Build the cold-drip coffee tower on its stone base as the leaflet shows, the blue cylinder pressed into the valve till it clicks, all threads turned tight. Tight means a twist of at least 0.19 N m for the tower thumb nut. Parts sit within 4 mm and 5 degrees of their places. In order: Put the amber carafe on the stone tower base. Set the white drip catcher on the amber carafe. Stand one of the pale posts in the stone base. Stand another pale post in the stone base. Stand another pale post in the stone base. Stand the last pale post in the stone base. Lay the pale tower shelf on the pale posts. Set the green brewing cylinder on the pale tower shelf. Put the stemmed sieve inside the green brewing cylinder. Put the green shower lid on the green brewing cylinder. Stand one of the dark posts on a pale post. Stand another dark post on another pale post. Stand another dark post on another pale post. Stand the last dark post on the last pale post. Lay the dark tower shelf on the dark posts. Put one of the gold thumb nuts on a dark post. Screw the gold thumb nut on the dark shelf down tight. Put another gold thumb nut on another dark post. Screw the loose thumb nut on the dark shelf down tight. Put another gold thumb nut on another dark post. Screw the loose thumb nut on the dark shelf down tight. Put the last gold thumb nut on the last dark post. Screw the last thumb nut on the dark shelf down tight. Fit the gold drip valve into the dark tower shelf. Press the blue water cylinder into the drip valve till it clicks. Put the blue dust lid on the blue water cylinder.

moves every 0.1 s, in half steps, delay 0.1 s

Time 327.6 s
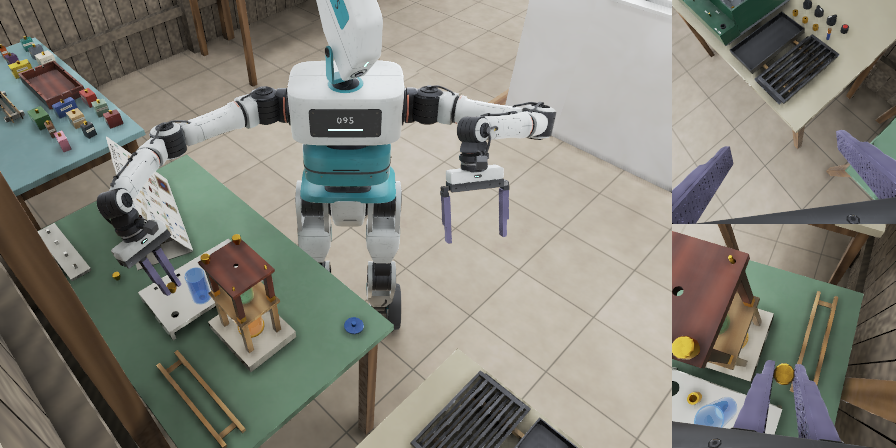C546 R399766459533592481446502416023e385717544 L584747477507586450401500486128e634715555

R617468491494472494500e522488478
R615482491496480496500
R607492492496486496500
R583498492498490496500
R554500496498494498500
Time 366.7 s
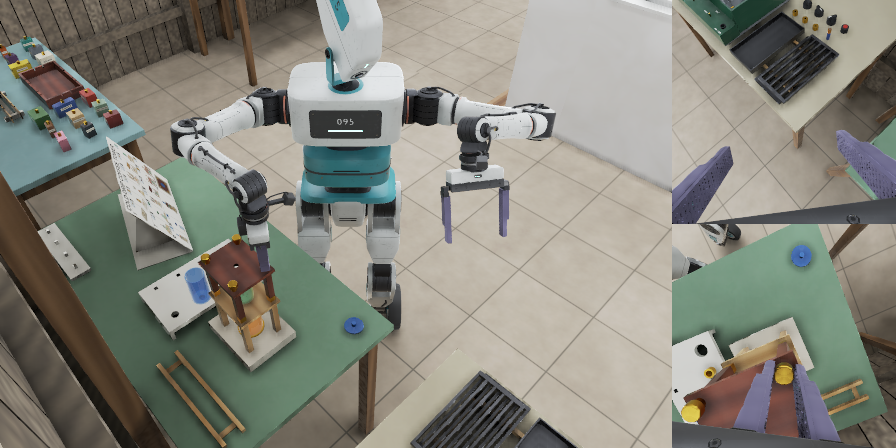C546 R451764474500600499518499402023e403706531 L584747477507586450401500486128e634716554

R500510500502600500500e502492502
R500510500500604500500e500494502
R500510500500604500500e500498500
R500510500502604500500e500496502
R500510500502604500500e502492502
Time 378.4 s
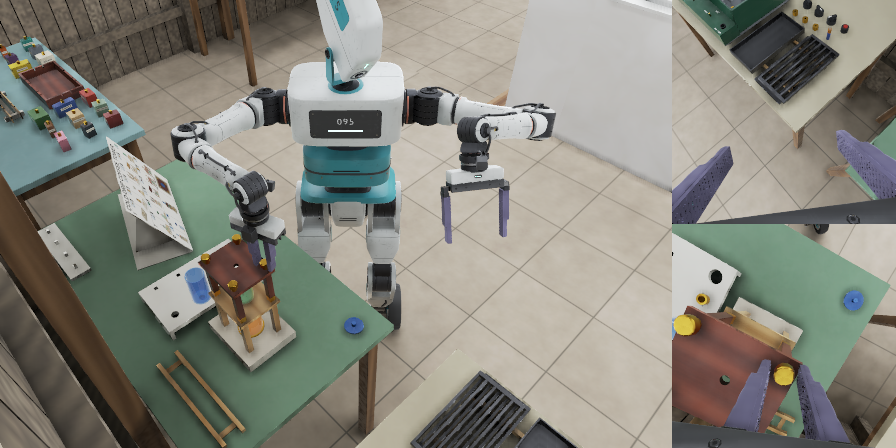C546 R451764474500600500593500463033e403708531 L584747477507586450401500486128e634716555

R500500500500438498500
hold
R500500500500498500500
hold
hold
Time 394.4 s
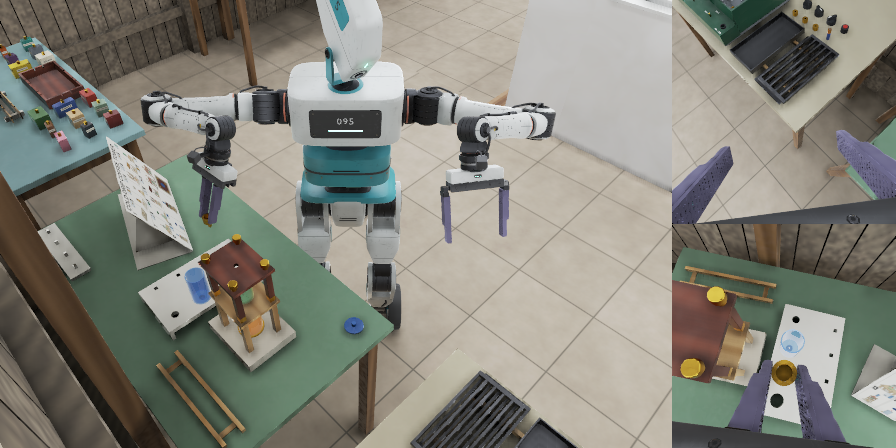C546 R408758512475592470425501566029e369716581 L584747477507586450401500486128e634716555

R557450406502452500500
R566476395500448500500
R569494391496446500500
R564512397492448499500
R555526410492454499500e523498458
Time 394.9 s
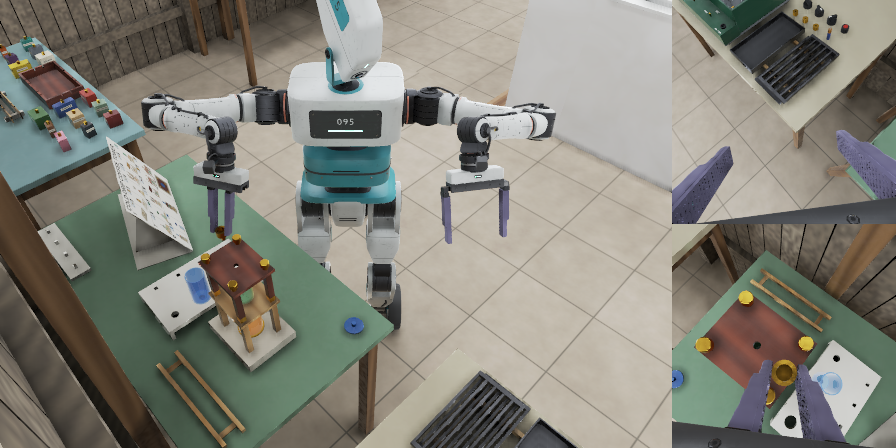C546 R426750483492592462402500520029e378706559 L584747477507586450401500486128e634716555

R534538444494470500500e512506477
R514540477496486500500
R502528494
hold
hold
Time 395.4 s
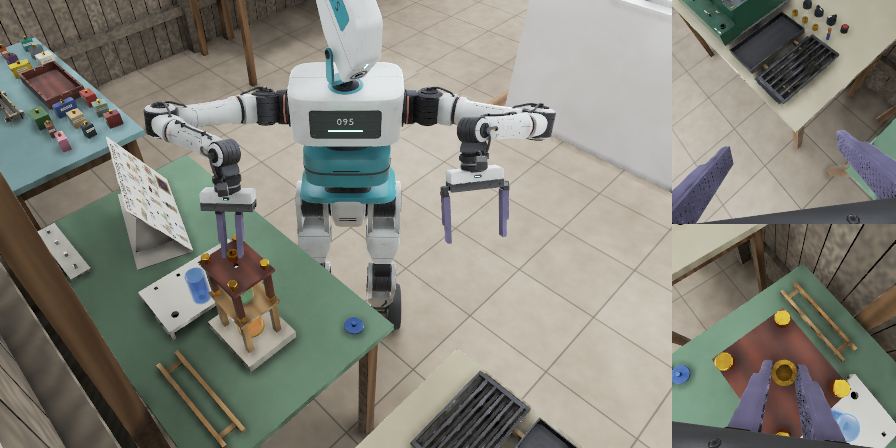C546 R431757476498591459400500506029e379708555 L584747477507586450401500486128e634716555

hold
R500504502
R500510502
R500516502
R500518500
R500518500
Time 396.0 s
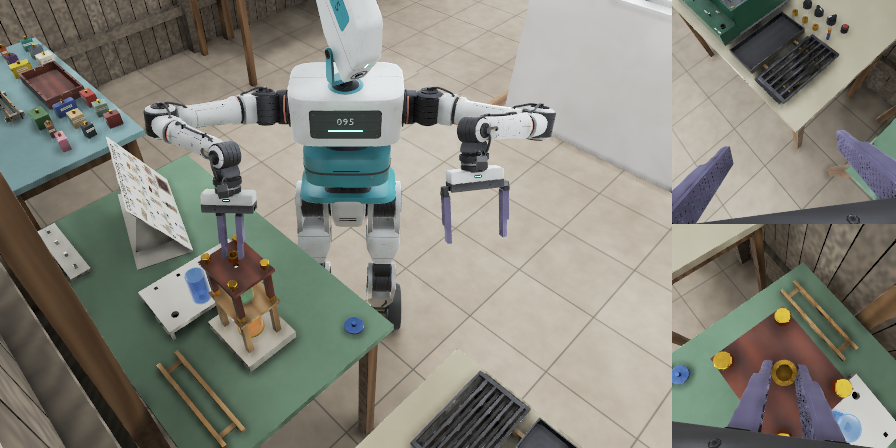C546 R431759476498591459400501506029e379709556 L584747477507586450401500486128e634716555

R500516500
R500510500
hold
hold
hold
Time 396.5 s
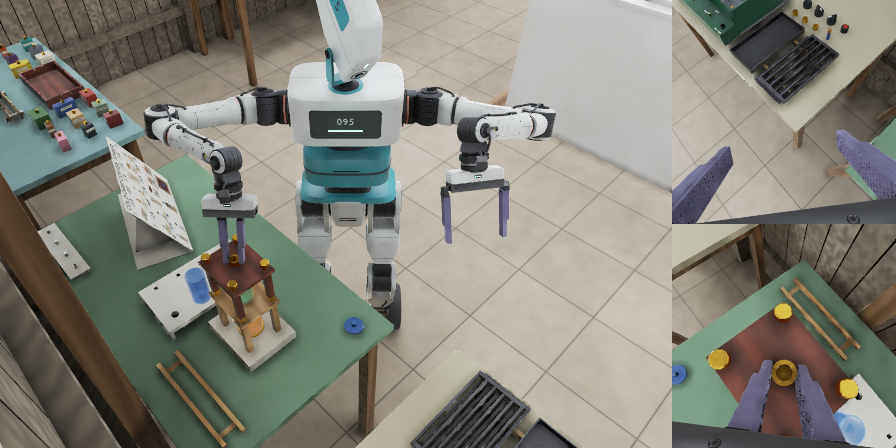C546 R431763476498591459400501506029e379710556 L584747477507586450401500486128e634716555

R500510500
R500520500
R500516502
R500506502500500500515
hold
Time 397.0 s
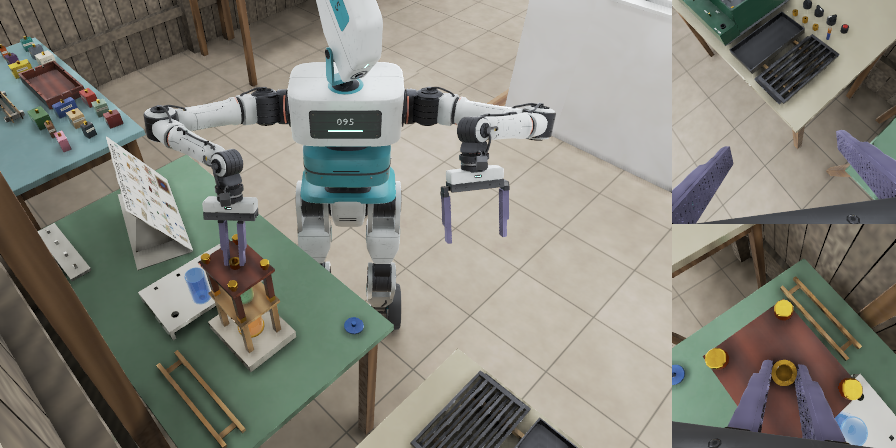C546 R431765476498591459400500506029e379711556 L584747477507586450401500486128e634716555

R500504500
hold
R500494500
R502472500
R498448502500502500505
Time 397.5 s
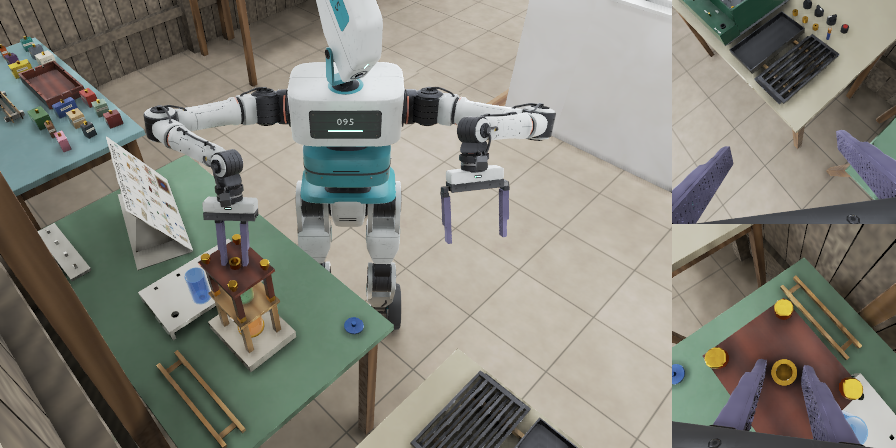C546 R431765476498591459400501506044e379711556 L584747477507586450401500486128e634716555

R481430511502512498500
R460426523506528494511e499470516
R428454543513548493500
R403486559515564491510
R391506566513570491500
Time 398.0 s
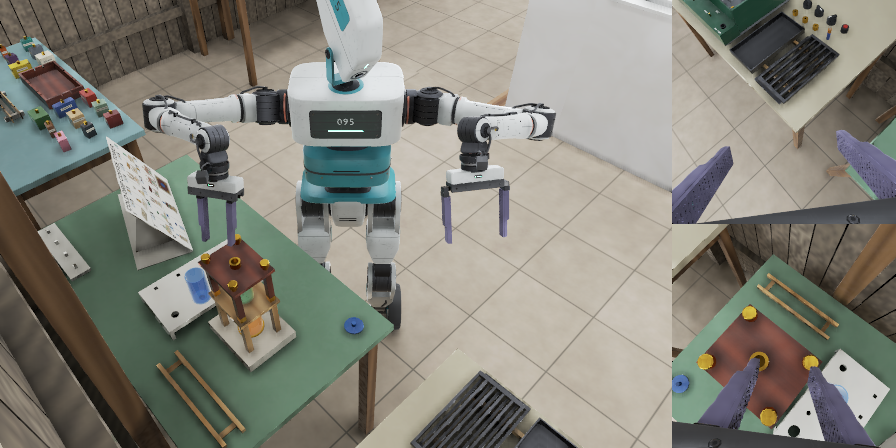C546 R417749485491594468408504539070e376707562 L584747477507586450401500486128e634716555

R391514566512570495509
R399534562512568499500
R409560555508564501503
R433588541506548502500
R458608525504532502500
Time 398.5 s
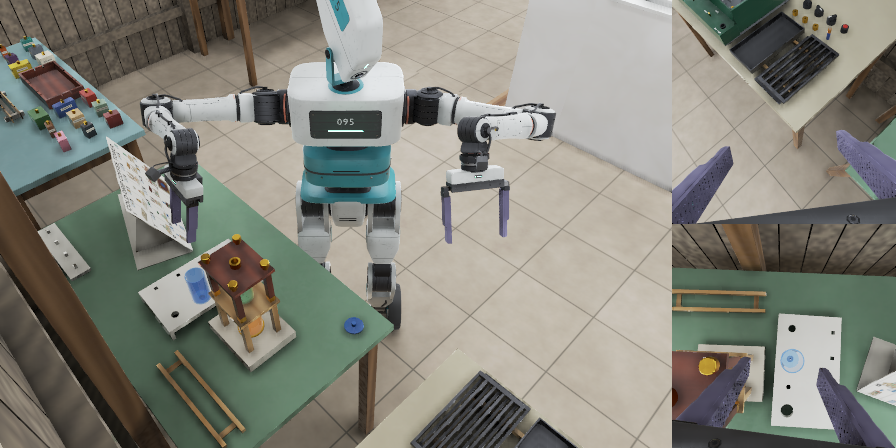C546 R393759499480597483443502582082e371713573 L584747477507586450401500486128e634716555

R481618513502518502500e492524519
R496618506502508502500e495518510
R500614502500504500500e500518496
R500610500500504500500e501518492
R500584500
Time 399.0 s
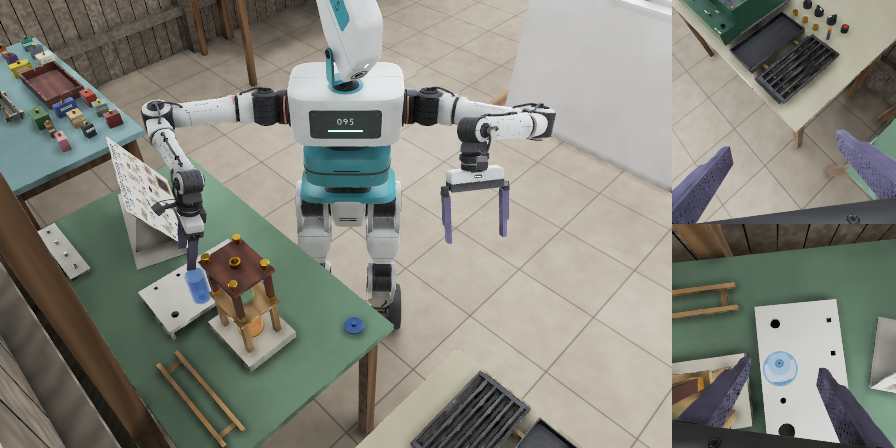C546 R389791501477597488455500589082e369720576 L584747477507586450401500486128e634716555

R500556500498502500500
R500526500
R500508500500500500500
hold
hold
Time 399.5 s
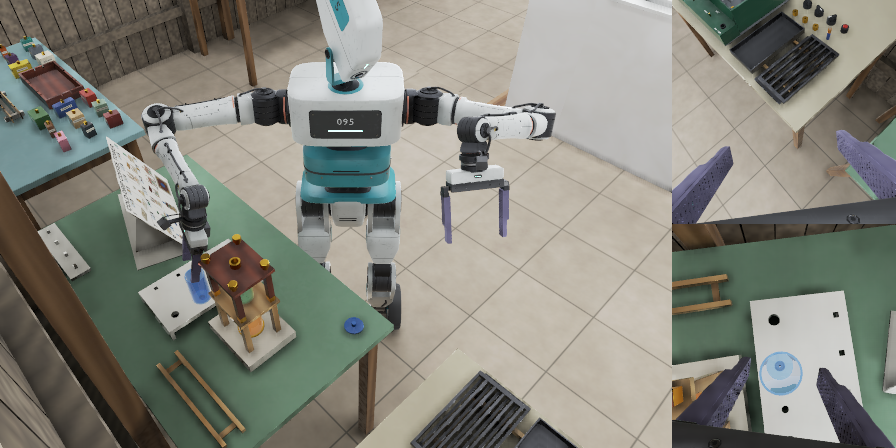C546 R389802501477597488456500590082e370722575 L584747477507586450401500486128e634716555

R500518498
R502540496
R502558498
R500564500
R498554500
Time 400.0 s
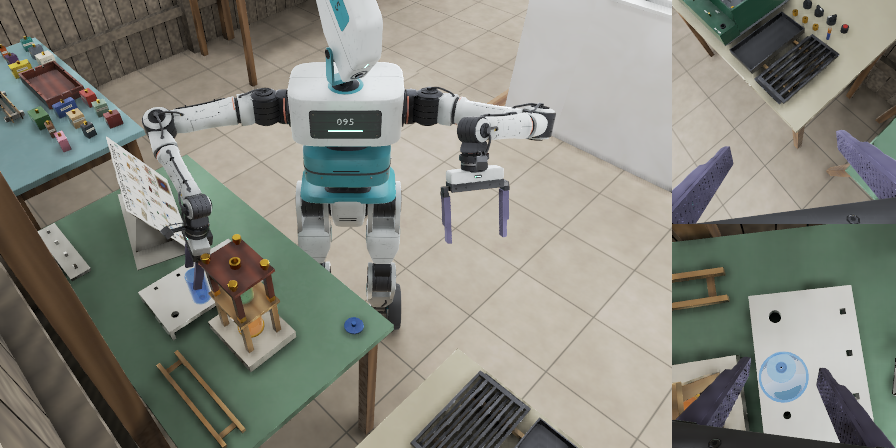C546 R389811501477597489456500590082e370724572 L584747477507586450401500486128e634716555

R500538500498500500460
R502520500498500500460
R500508500500500500460
R500500500
R500500500500500500460
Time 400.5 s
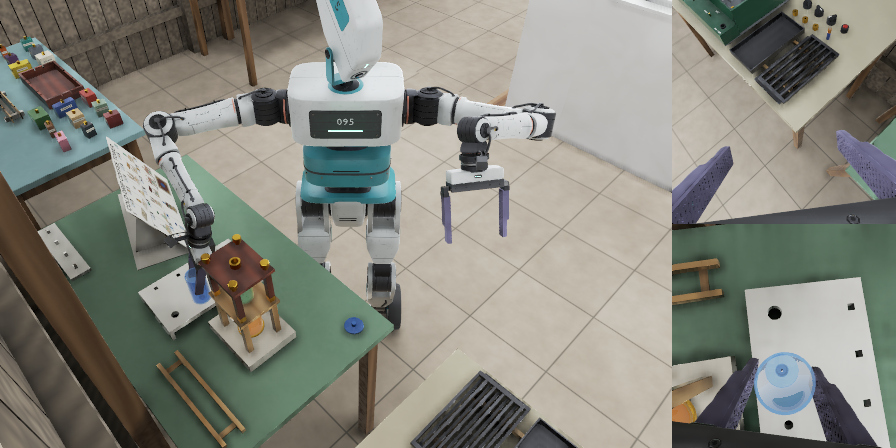C546 R389819501477596488456500590058e371726570 L584747477507586450401500486128e634716555

R500500500500500500490
R500496500500500500490
R500476500500500500490
R500450500e497484512 Le500500500
R502422500500498500500e497478516
R504400500502494500500
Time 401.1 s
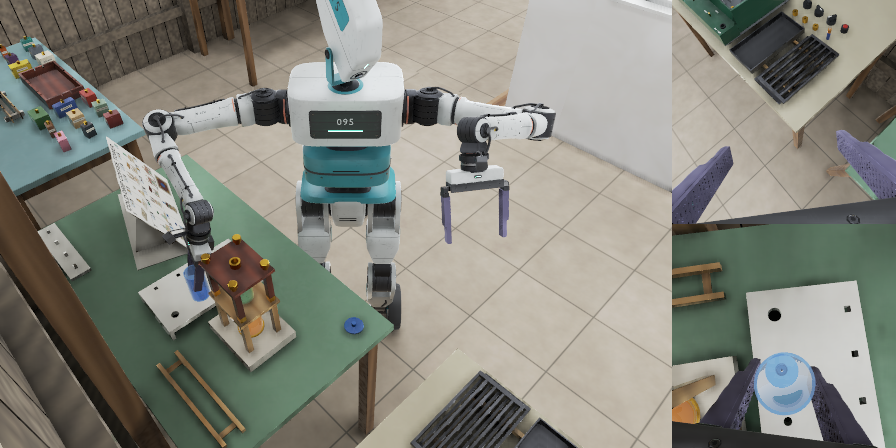C546 R389814501477597488456500590058e370724572 L584747477507586450401500486128e634716555

R520390506502484498500
R539390509502474496500
R551392514504466498500
R557392514504460498500
R561392515504458496500
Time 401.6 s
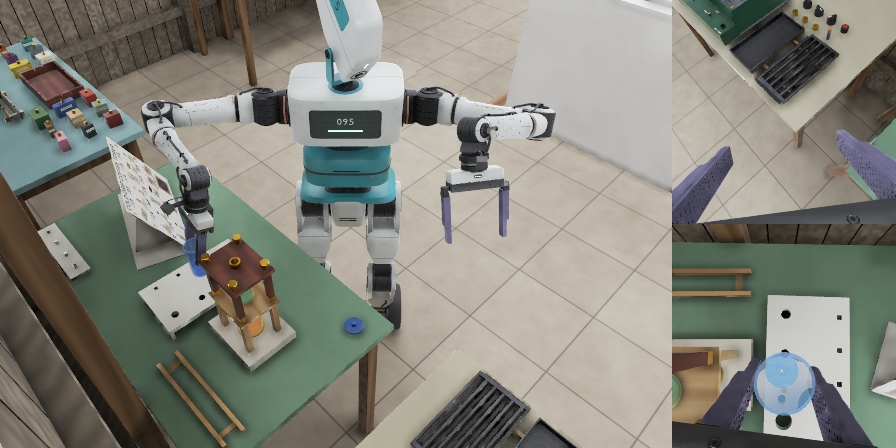C546 R396785503481597486440500580058e369719576 L584747477507586450401500486128e634716555

R561394515504460496500e505468488
R559394515502460498500e509462483
R559394515500458498500e512462481
R561394513500456498500e516458475
R562394503500456498500
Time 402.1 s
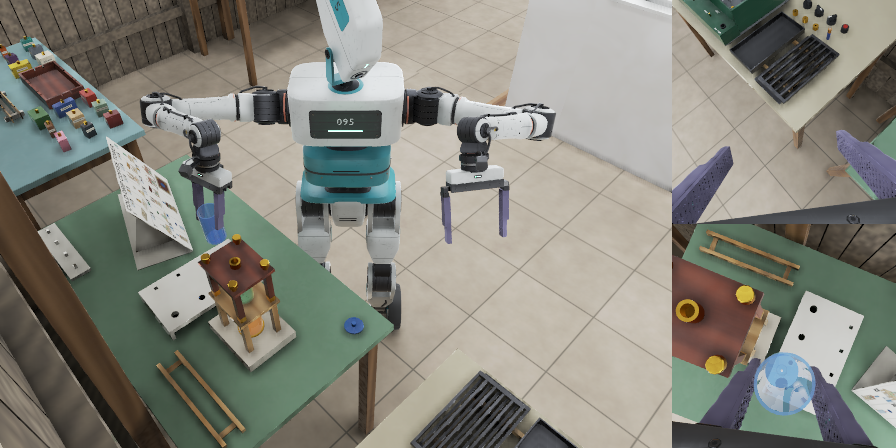C546 R412756507489598481414500551058e371711573 L584747477507586450401500486128e634716554

R560406471498450500500
R555426436498446500500
R543456405496448500500
R531484388494454500500
R523508387492460499500e536492445
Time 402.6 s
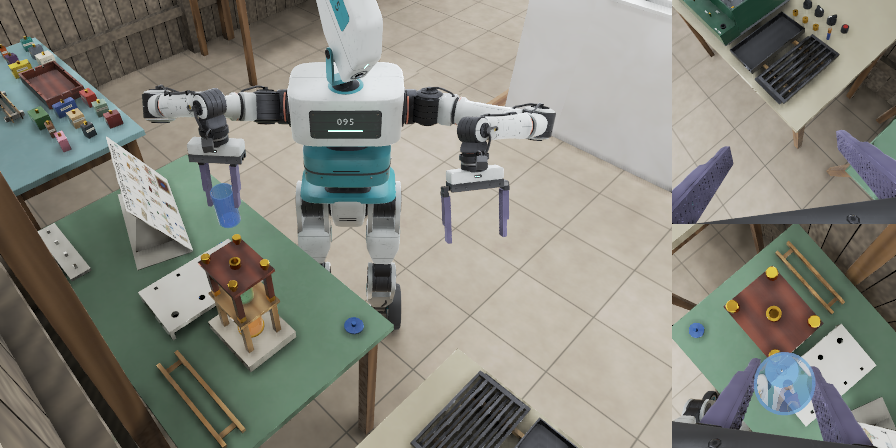C546 R427734496499598478400501506058e380700560 L584747477507586450401500486128e634716554

R518522399492466501500e532498454
R509534435494478502500
R504540472496490500500
R499526492
hold
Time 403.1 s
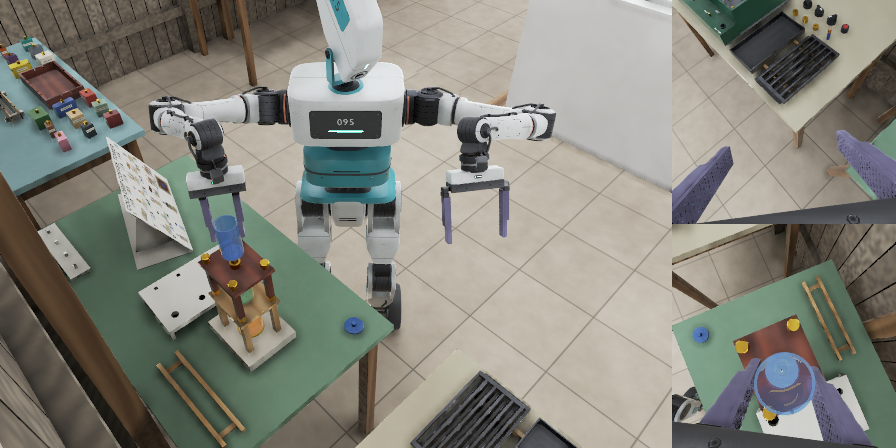C546 R431740475505597475402500480058e386701549 L584747477507586450401500486128e634716554

R500500500
hold
hold
hold
R500504500
R502510500500500502500
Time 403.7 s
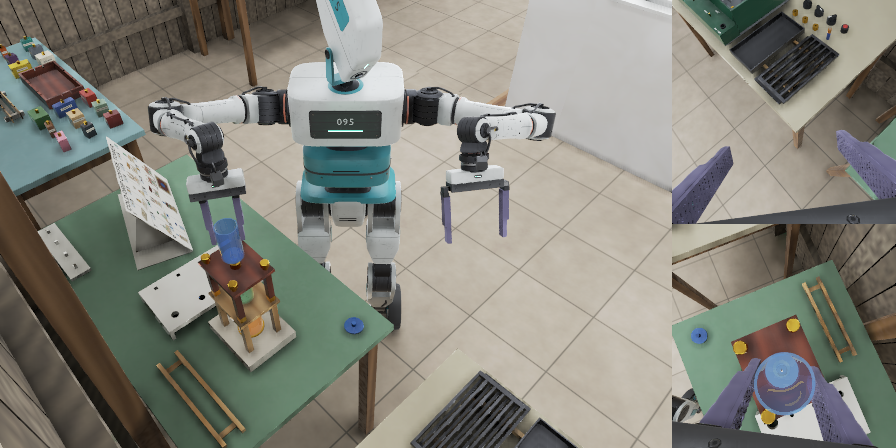C546 R431741475505596474402500480058e385702549 L584747477507586450401500486128e634716554

R502514500
R500516500
R500518500
R500516500
R500510502
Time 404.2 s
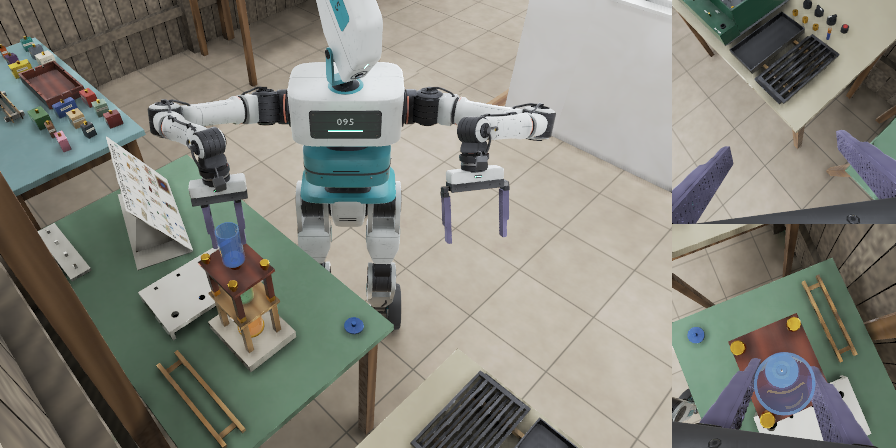C546 R431745475505597474402499480058e385703549 L584747477507586450401500486128e634716554

hold
hold
hold
R500512500
R500518500
R500524500
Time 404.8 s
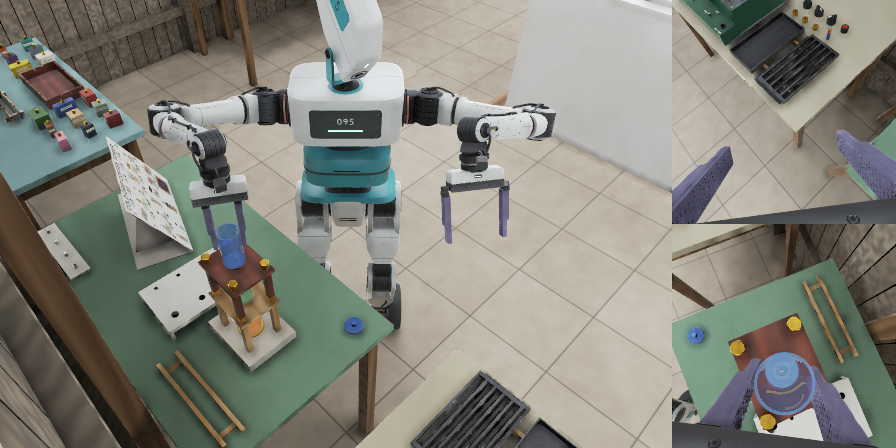C546 R431746475505596474402499480058e384704550 L584747477507586450401500486128e634716554

R498530500
hold
R498526500
R498516500
R498506500
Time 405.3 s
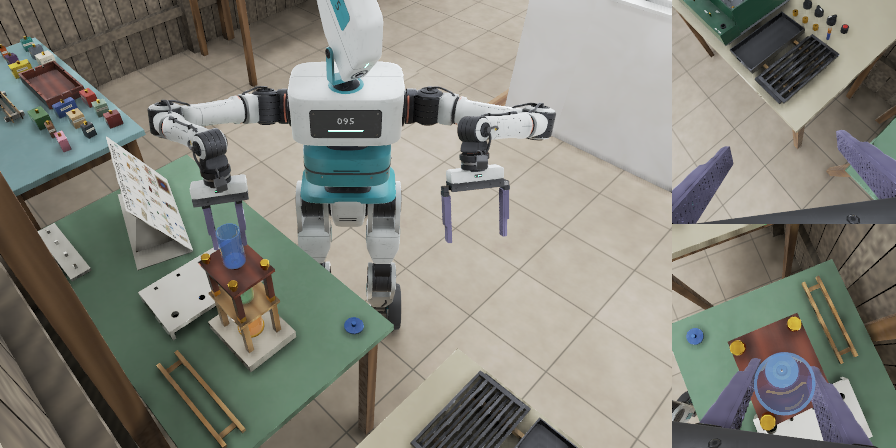C546 R431746475505596473402499480058e384704550 L584747478507586450401500486128e634716555

R498504500
hold
R500502500
hold
R500504500500500500515
hold
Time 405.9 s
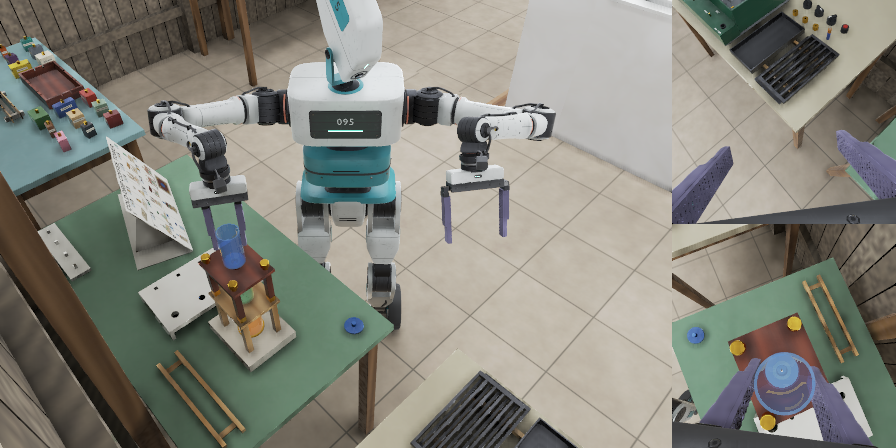C546 R431746475505596474402500480058e384704550 L584747477507586450401500486128e634716554

hold
hold
hold
hold
R500494500
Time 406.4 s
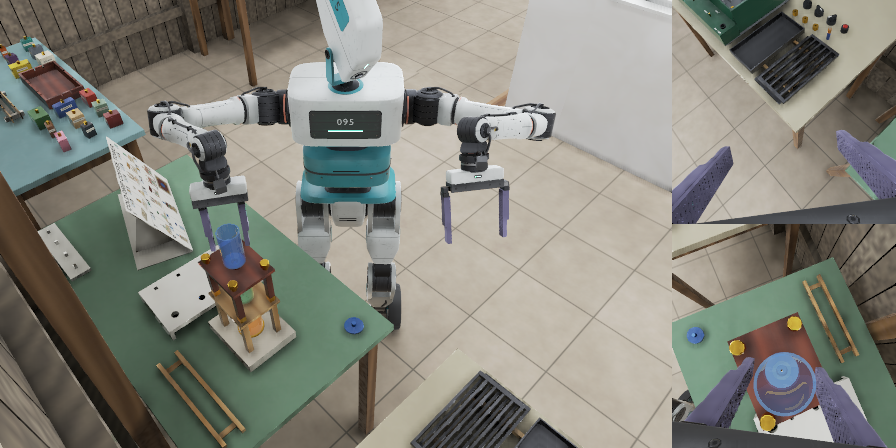C546 R431747475505596474402500480073e384704550 L584747477507586450401500486128e634716554

R500472500
R500446500e512472497
R500424500e518462495
R508414501500500500496e525462490
R546438502502496500500e536464479
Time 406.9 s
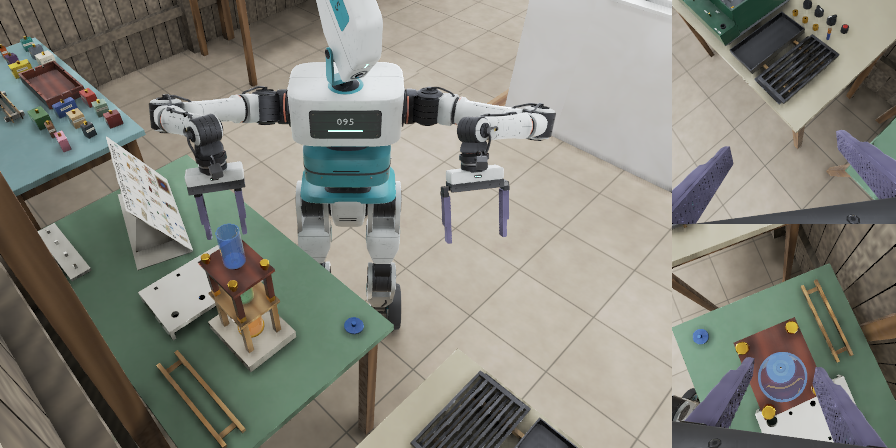C546 R431734475505596474402500480073e387699549 L584747477507586450401500486128e634716554

R586470505502490502491
R612492507502488502500
R620506507502488502495
R620522507502488500500e557486460
R616534507502486500496e555492464
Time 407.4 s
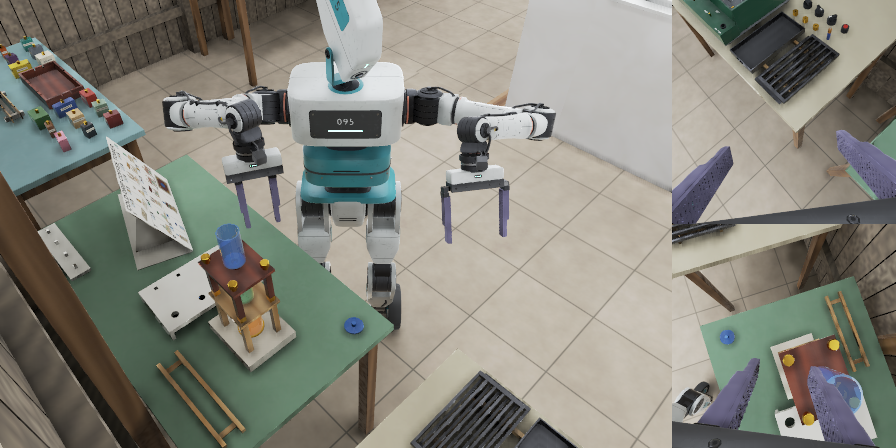C546 R461729477506597476405499470060e403691538 L584747477507586450401500486128e634716554

R606554508500486500500e549508464
R592576507500484498497e539522465
R572594504502484498500e526532470
R556606502502486498497
R546614504500488500500
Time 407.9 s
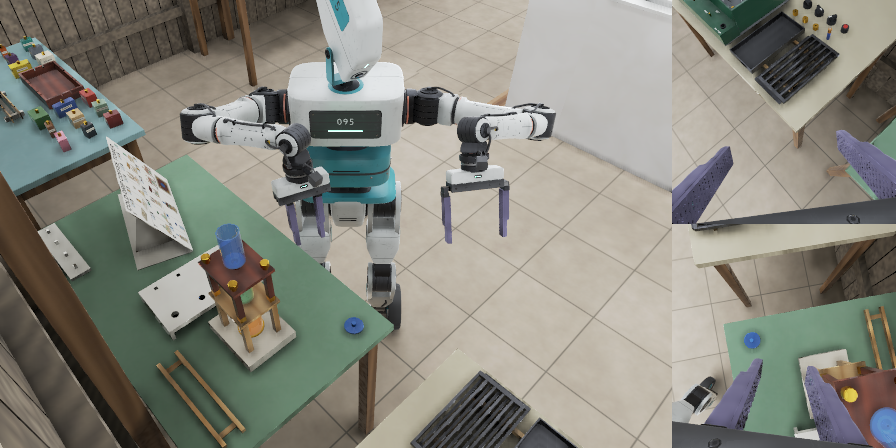C546 R482748478508597479409499458050e412695530 L584747477507586450401500486128e634716554

R540616503500488500497
R538616503502486500500e516550477
R536616503502486498500e518550479
R538616505500488498500e519554481
R536616505500488500495e525556482
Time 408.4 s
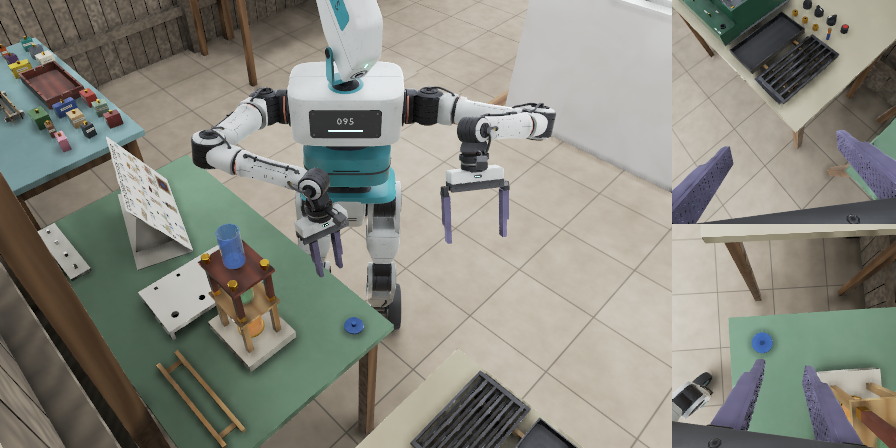C546 R494783479511598482416499447047e418712522 L584747477507586450401500486128e634716555

R538614503500488500500e531560482
R538614501500488500500e535560485
R536616503500488500500e539560489
R534616503500488498496e537564493
R528612502500490498500e534564497
